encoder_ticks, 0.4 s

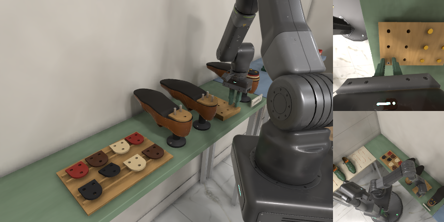R joints 75 51 98 0 31 -126, 116 -447 43, 0 0 -100, 78 -62 0, 20. Torso joints 508. Camera 305 464 519, 10 -86 -50, -99 -12 0
2897,2623,3164,2051,2405,613,20,508

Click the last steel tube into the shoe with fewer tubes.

2898,2622,3164,2051,2407,612,0,508
